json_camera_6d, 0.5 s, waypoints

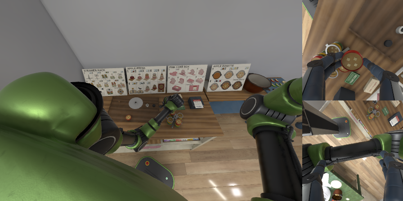R 301 106 176, 0 59 81, 54 -68 49, 126, tips 0 -75 146, 12 74 147, -12 74 147. L 134 82 882, 0 58 81, -47 -72 51, 43, tips 0 30 145, 12 -29 146, -12 -30 147. Base. Head 33 54. Camera 1706, 0 -59 -81
{"right": {"position": [0.301, 0.106, 0.176], "rotation": [-0.839, -0.440, 0.321, 0.544, -0.679, 0.493], "gripper": 0.126, "thumb": [0.000, -0.075, 0.146], "index": [0.012, 0.074, 0.147], "middle": [-0.012, 0.074, 0.147]}, "left": {"position": [0.134, 0.082, 0.882], "rotation": [-0.882, 0.380, -0.278, -0.471, -0.717, 0.514], "gripper": 0.043, "thumb": [0.000, 0.030, 0.145], "index": [0.012, -0.029, 0.146], "middle": [-0.012, -0.030, 0.147]}, "base": [0.000, 0.000, 0.000], "head": [0.576, 0.942]}

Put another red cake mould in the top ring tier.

{"right": {"position": [0.302, 0.107, 0.176], "rotation": [-0.839, -0.440, 0.320, 0.544, -0.680, 0.492], "gripper": 0.126, "thumb": [0.000, -0.075, 0.146], "index": [0.012, 0.074, 0.147], "middle": [-0.012, 0.074, 0.147]}, "left": {"position": [0.262, 0.105, 0.886], "rotation": [-0.848, 0.430, -0.311, -0.531, -0.688, 0.495], "gripper": 0.028, "thumb": [0.000, 0.018, 0.142], "index": [0.012, -0.019, 0.144], "middle": [-0.012, -0.019, 0.145]}, "base": [0.000, 0.000, 0.000], "head": [0.575, 0.942]}
